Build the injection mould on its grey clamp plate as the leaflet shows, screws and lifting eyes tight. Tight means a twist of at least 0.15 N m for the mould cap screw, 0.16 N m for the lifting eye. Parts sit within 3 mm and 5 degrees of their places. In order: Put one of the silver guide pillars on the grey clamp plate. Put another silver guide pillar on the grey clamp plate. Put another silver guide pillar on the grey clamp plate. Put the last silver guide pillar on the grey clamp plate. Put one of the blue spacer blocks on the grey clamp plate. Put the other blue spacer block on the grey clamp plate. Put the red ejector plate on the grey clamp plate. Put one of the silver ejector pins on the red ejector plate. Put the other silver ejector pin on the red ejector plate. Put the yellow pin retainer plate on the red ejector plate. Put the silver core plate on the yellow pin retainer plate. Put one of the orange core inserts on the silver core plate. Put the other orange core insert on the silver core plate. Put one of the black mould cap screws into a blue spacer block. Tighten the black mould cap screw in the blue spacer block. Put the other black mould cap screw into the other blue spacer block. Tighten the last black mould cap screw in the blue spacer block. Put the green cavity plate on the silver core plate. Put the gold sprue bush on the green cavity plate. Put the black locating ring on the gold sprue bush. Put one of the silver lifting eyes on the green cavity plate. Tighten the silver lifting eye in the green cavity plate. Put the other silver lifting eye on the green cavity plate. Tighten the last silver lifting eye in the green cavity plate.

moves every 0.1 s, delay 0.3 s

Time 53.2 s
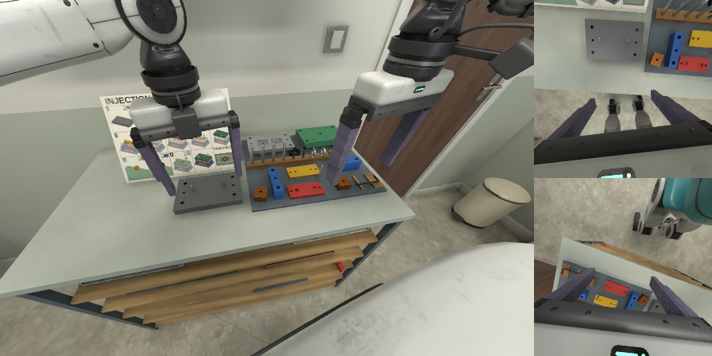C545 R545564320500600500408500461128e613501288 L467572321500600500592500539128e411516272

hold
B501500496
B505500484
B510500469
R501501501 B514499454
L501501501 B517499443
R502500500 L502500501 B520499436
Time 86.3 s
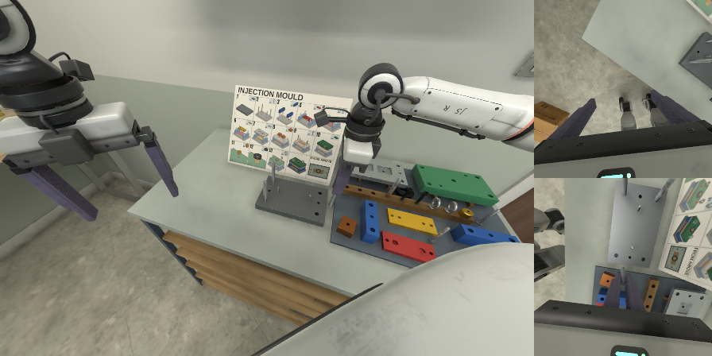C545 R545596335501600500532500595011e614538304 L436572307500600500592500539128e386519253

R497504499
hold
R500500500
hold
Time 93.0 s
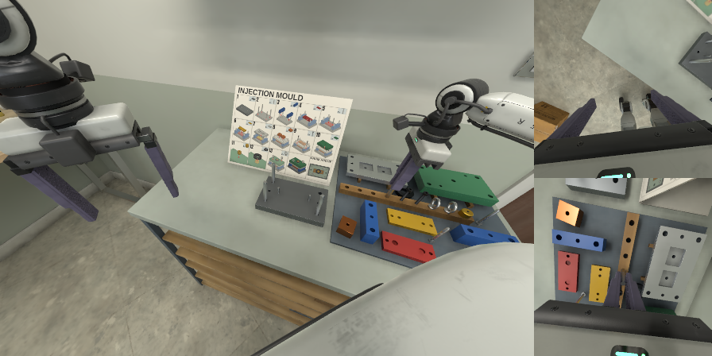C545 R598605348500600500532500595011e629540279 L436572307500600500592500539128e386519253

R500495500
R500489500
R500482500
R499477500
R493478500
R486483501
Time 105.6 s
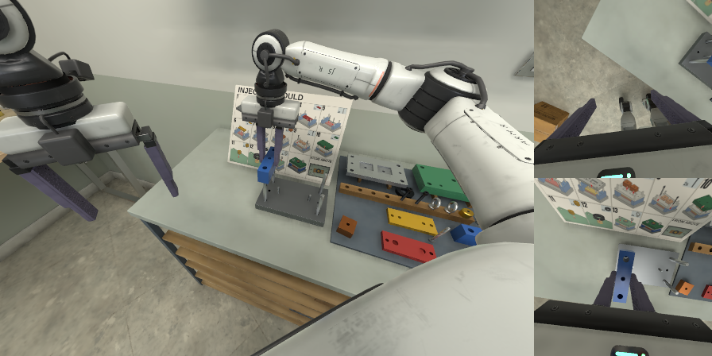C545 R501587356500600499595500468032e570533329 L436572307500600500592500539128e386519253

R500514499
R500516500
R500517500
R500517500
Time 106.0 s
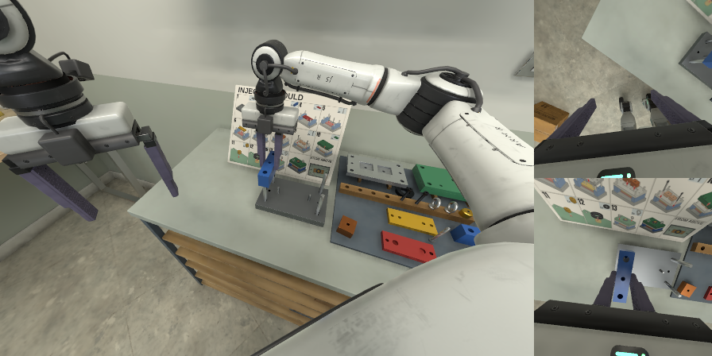C545 R501592356501600499595499468032e570535329 L436572307500600500592500539128e386519253

R500517500
R500517500
R500517499
R500516499
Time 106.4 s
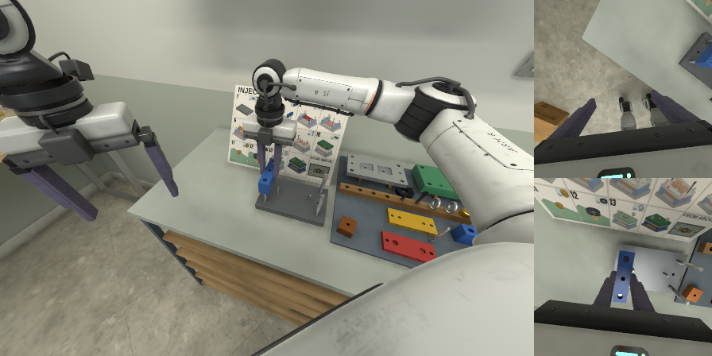C545 R501600356501600499595499468032e570538329 L436572307500600500592500539128e386519253

R500514500
R500510500
R500506500
hold
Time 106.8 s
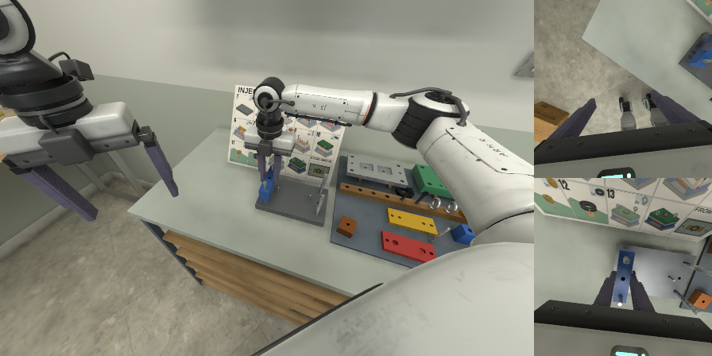C545 R501608356501600499595499468032e571542329 L436572307500600500592500539128e386519253

hold
hold
R500501500500500500512
hold
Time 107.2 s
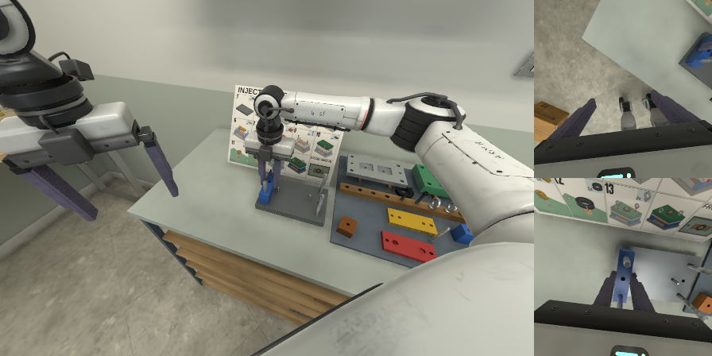C545 R501611356500600500595499468032e571543329 L436572307500600500592500539128e386519253

hold
hold
hold
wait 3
R500494500
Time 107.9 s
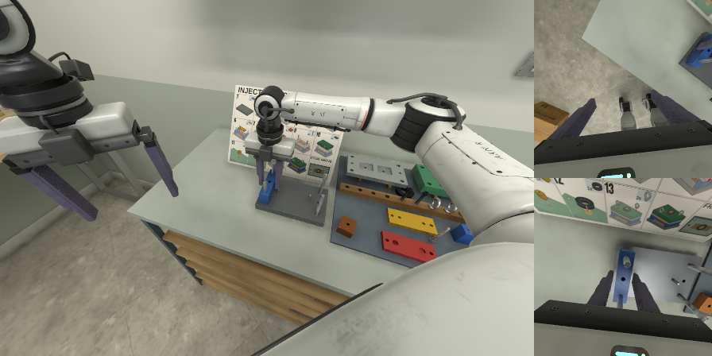C545 R501611356500600500595499468044e571543329 L436572307500600500592500539128e386519253

R501486499
R504477498500498500500
R510472497500496500500
R524476493500493500500
R537483489500489500500
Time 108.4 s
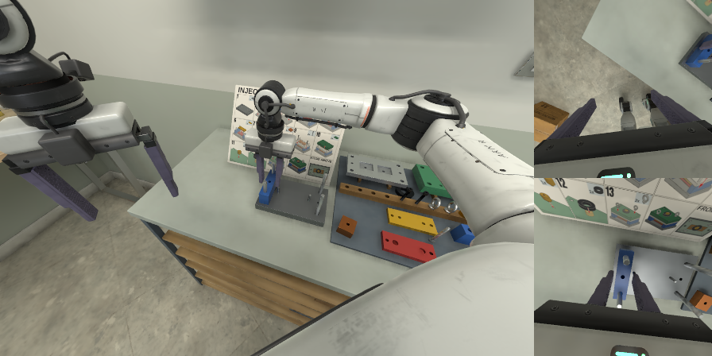C545 R501607356501600500595499468044e571542329 L436572307500600500592500539128e386519253

R545487486500486500500
R549488485500485500500
R548488485499485500500e542493478
R546489486499486499500
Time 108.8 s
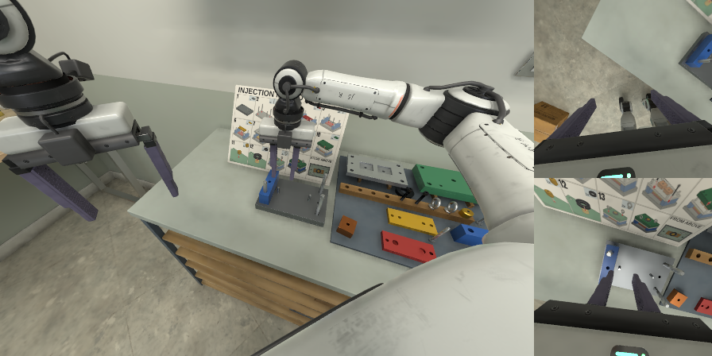C545 R514598352500600500598500481044e581538326 L436572307500600500592500539128e386519253

R543494487499487499500
R542500487499487499500
R546503486499486500500
R550504485500484500500
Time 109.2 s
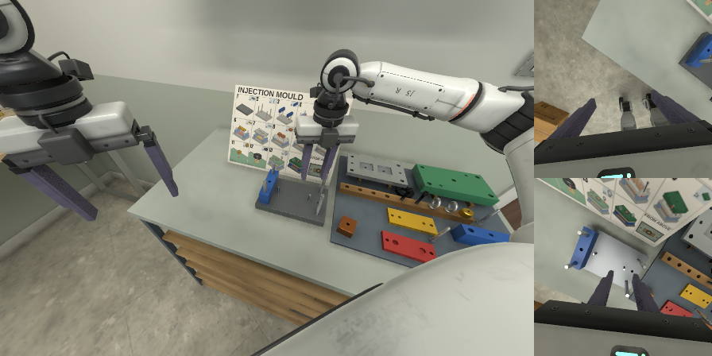C545 R534593346500600501600500503044e600536316 L436572307500600500592500539128e386519253

R551505484500484499500
R551505484499484499500
R551504484499484499500
R551504484500484500500
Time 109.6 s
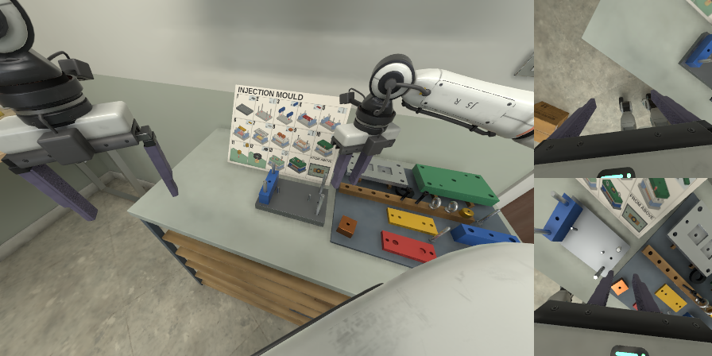C545 R555594339500600501597500526044e616538301 L436571307500600500592500539128e386519253

R551505484500484500500
R552505485500484499500
R552504485500483499500
R551504484499483499500e507504458 Le500499500
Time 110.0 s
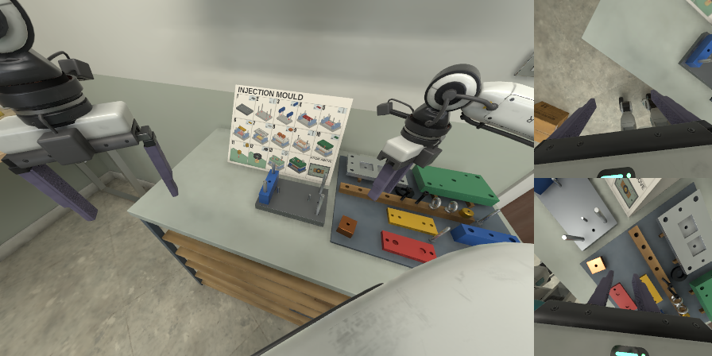C545 R575596333500600500589500546044e628539280 L436571307500600500592500539128e386519253

R551505484499484499500e504505460
R551505484500484500500e501504462
R552505484500484500500
R551505485500483499500
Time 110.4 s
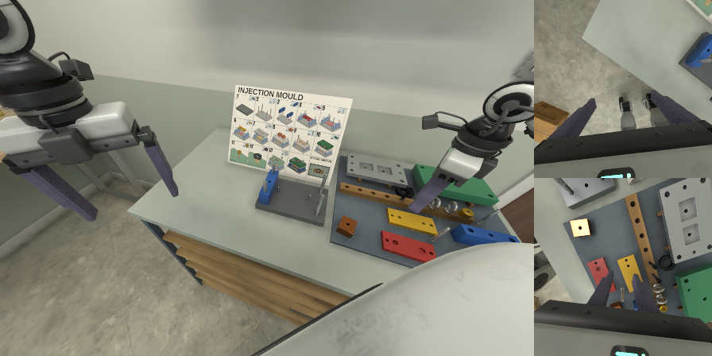C545 R598598325500600500575500566044e633540260 L436572307500600500592500539128e386519253

R551508485500483499500
R550510485500484499500e497503480
R547511485500485499500e498503487
R540511488500487499500e498501491
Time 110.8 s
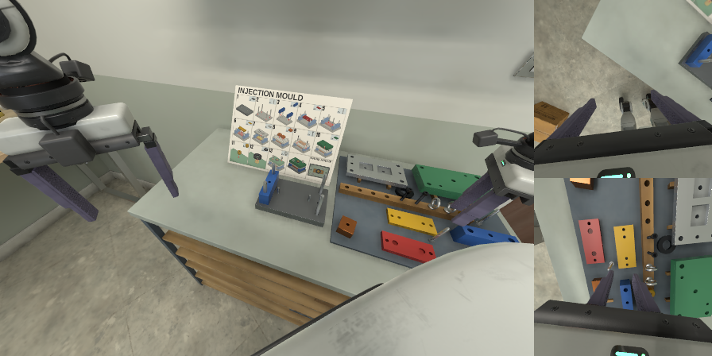C545 R623601317500600501553500584044e633541244 L436572307500600500592500539128e386519253

R529507491500491499500e499500495
R518504495500494499500e499501497
R508503497
hold
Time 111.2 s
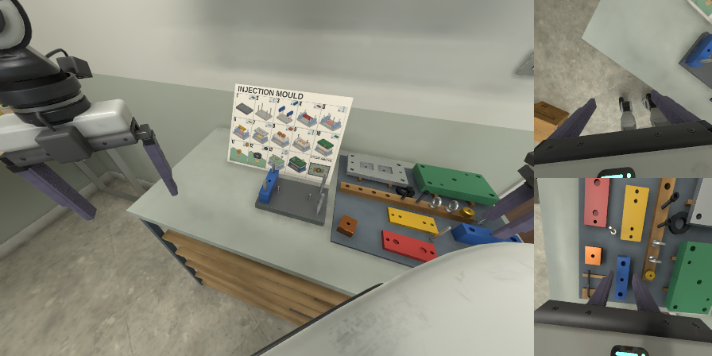C545 R642604311500600500535500594044e632541237 L436571307500600500592500539128e386518253

R500500500
hold
hold
hold
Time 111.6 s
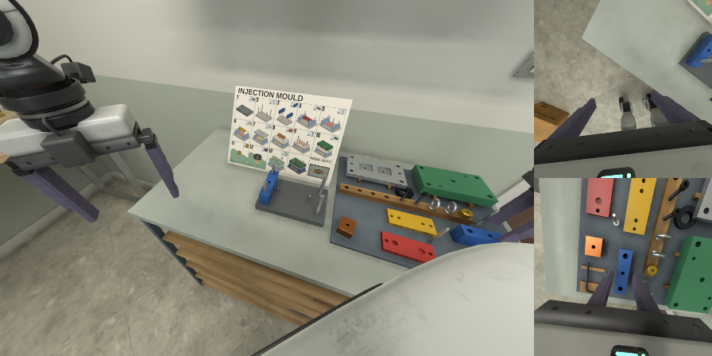C545 R646607310500600500532500595044e631543236 L436572307500600500592500539128e386519253

hold
R499505500
R499510499
R499514499
R499517500
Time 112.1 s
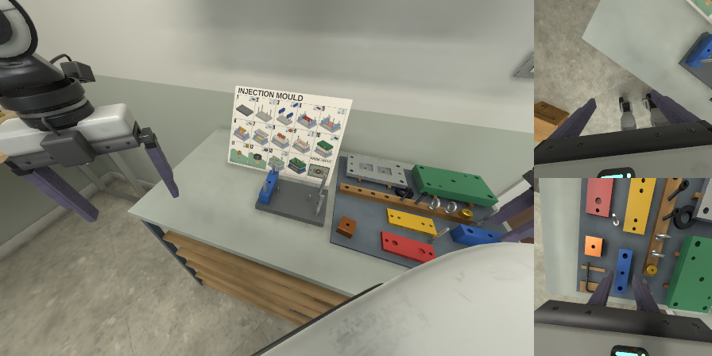C545 R646607310501600500532499595044e631543236 L436572307500600500592500539128e386519253

R500515500
R500510500
R500505500
R500501500
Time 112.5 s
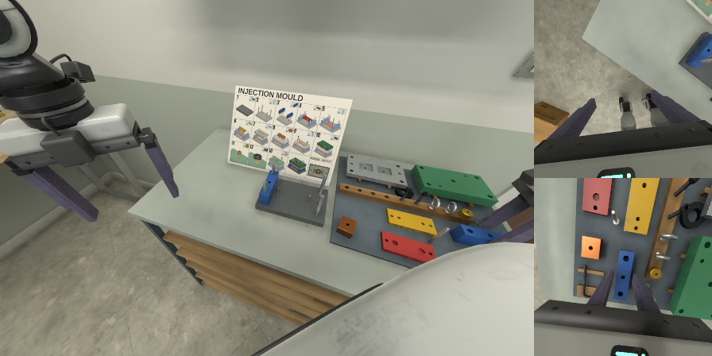C545 R645614310500600500532500595044e631543236 L436572307500600500592500539128e386519253

hold
R500499500500500501460
R500500500500500501460
R500500500500500500460
R500500500500500500460
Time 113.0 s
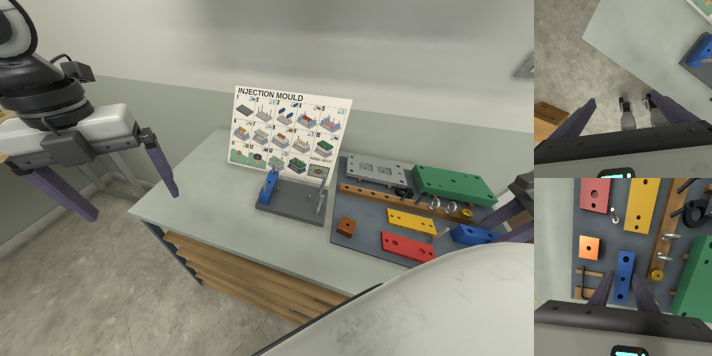C545 R645615310501600500532499595044e631543236 L436572307500600500592500539128e386519253

hold
hold
hold
hold
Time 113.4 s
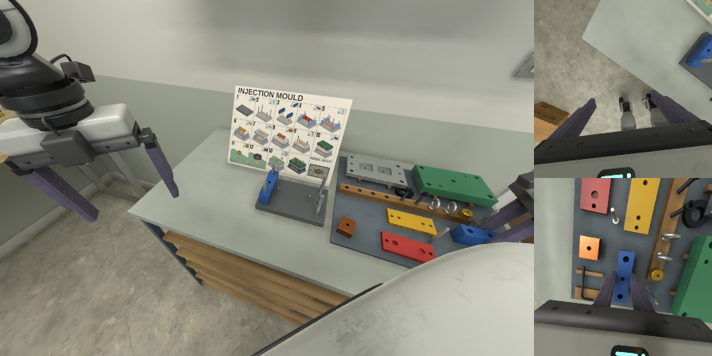C545 R645615310500600500532500595031e631543236 L436572307500600500592500539128e386519253

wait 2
R500493500
R498487501500501500500e500501500
R490482503500504499500
R479478506500509499500
R468474510500514500500
R459471513500517501500
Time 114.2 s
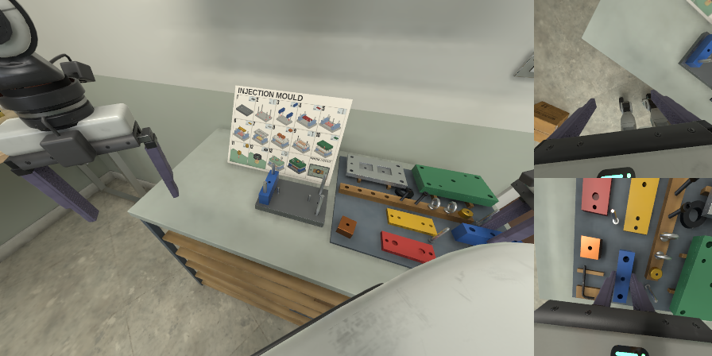C545 R645614310500600500532500595032e631543236 L436572307500600500592500539128e386519253

R455470514500519501500e503499519
R454472514500520500500e503494521 Le500501500
R452478515500521500500e502488525
R449485515500522501500
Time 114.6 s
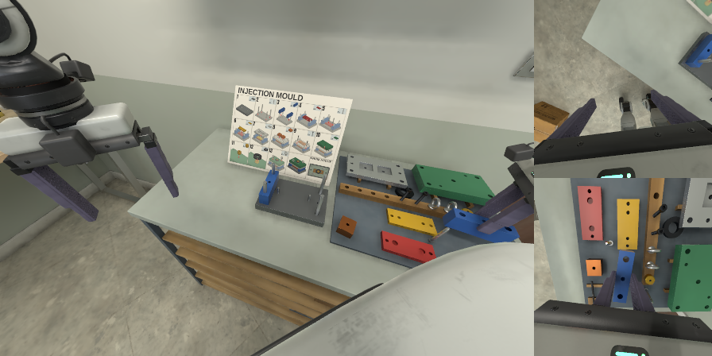C545 R632602314500600500550500587032e632541239 L436572307500600500592500539128e386519253

R447490516500522501500
R447492516500523501500
R447493516500523500500
R447493516500523500500
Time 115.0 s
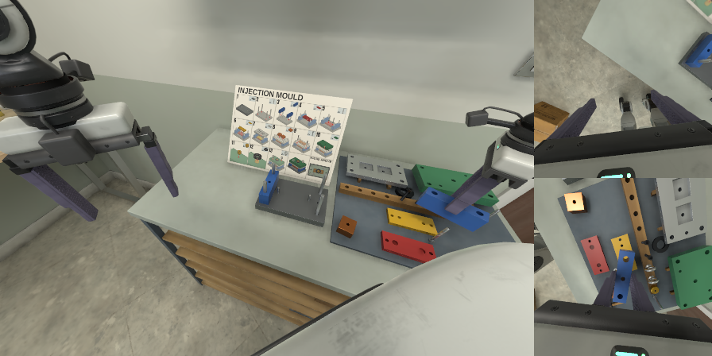C545 R611592321501600500575499566032e633538250 L436572307500600500592500539128e386519253

R447493516501523501500
R447493516501523501500
R448492516500523500500
R447492516500524500500
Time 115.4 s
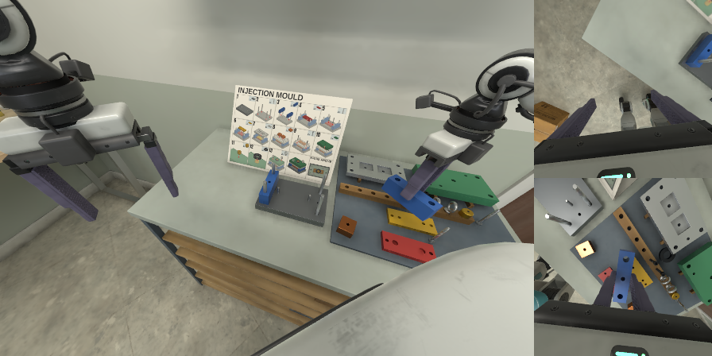C545 R587589328501600499593499537032e631537270 L436572307500600500592500539128e386519253

R447493516501524501500e471500547 Le500500500
R449493516501522501500e468497543
R455495514500520500500e469497536
R462499511500517500500
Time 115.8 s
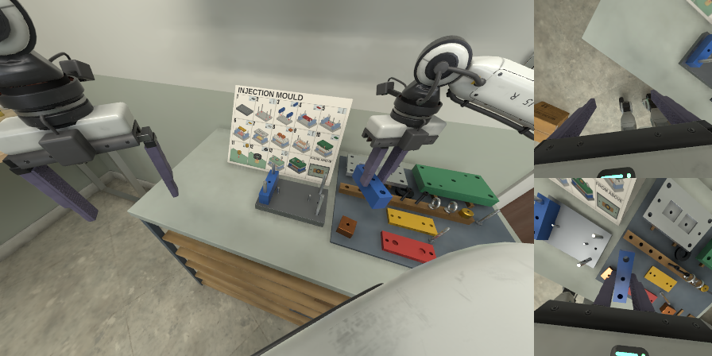C545 R564587335501600499600499503032e622539293 L436572307500600500592500539128e386519253

R476502507501511501500
R488504503501505501500
R496503501
hold
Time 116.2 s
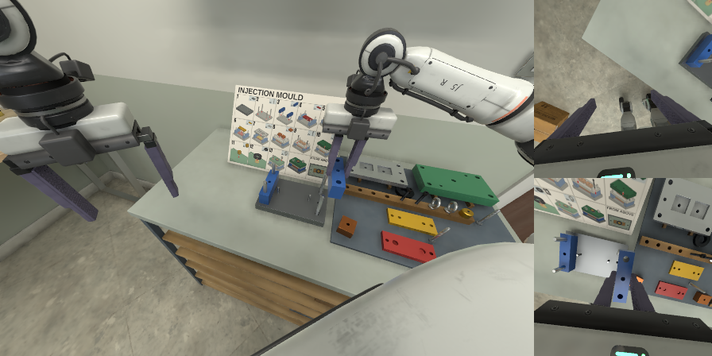C545 R544585342501600499596499473032e608538310 L436572307500600500592500539128e386519253

hold
hold
hold
hold
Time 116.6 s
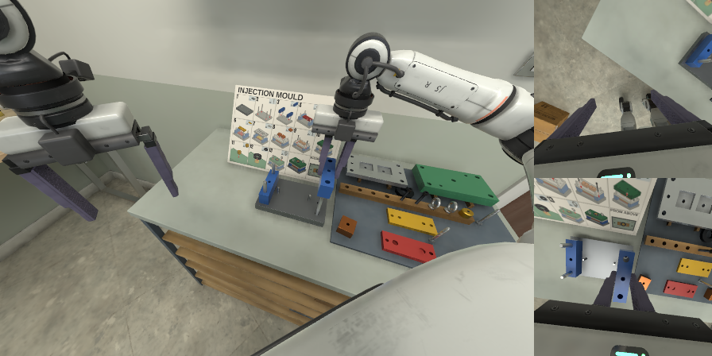C545 R540587343500600500595500468032e606538311 L436572307500600500592500539128e386519253

hold
R501503500500501499500
R501506499
R500506499
R500506500
R500510500
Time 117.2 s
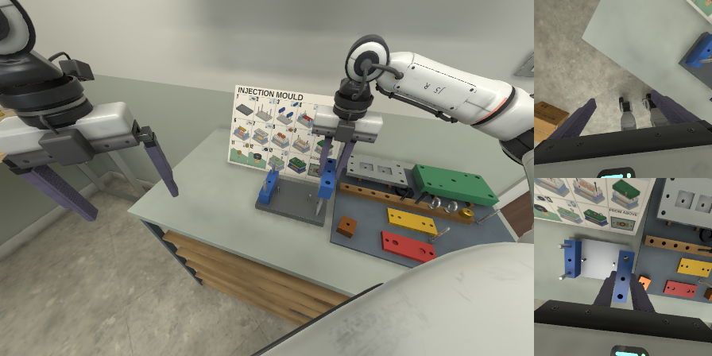C545 R541587343500600500595500468032e606539311 L436572307500600500592500539128e386519253

R500514500
R500517500
R500517500
R500517499
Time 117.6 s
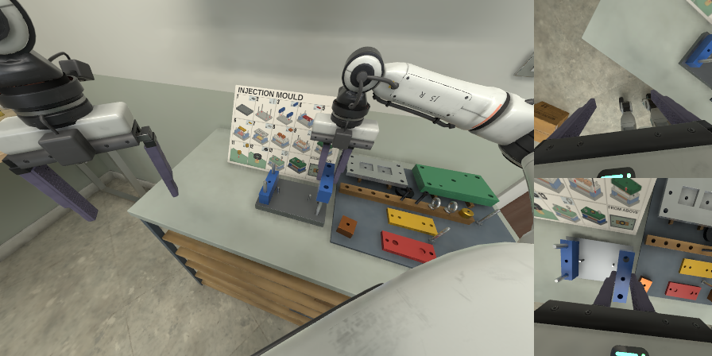C545 R541592343501600500595499468032e607540311 L436572307500600500592500539128e386519253

R500516499
R500517500
R500517500
R500516500
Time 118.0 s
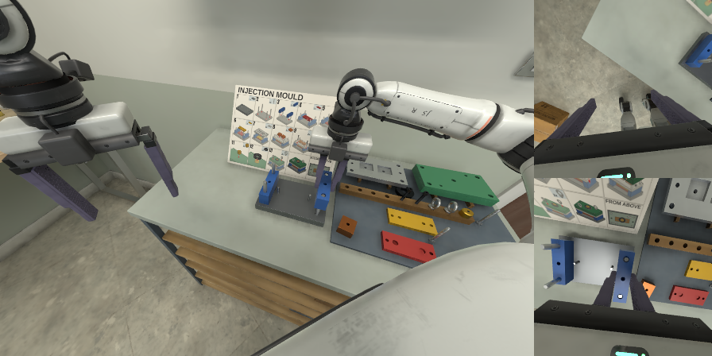C545 R541601342501600500595499468032e608542310 L436572307500600500592500539128e386519253

R500514500
R500510500
R500506500
hold
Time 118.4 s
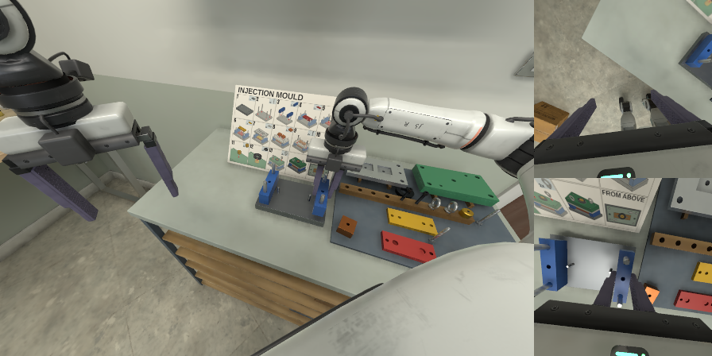C545 R541609343501600500595499468032e608544310 L436572307500600500592500539128e386519253

hold
R500502500500500500512
hold
hold
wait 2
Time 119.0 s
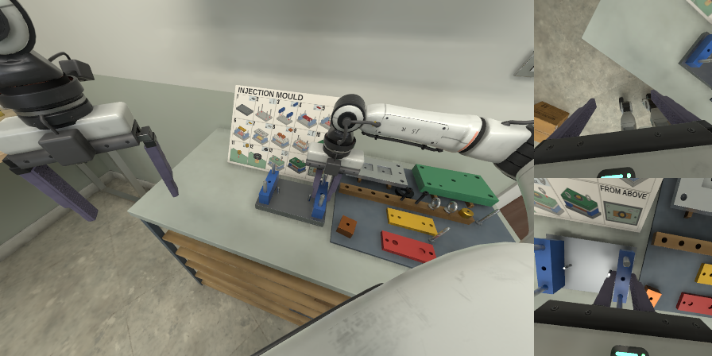C545 R541611343500600500595500468032e608545310 L436572307500600500592500539128e386519253

R500500499
hold
hold
hold
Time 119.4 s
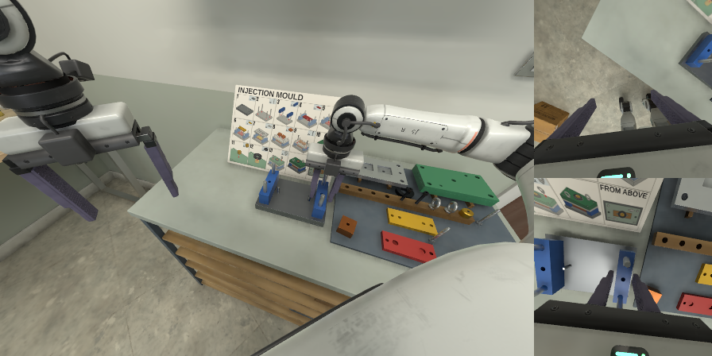C545 R541612343501600500595500468044e608545310 L436572307500600500592500539128e386519253

R500493500
R501486500
R503475499500497500500
R509467496500493500526
R520465491500485500500
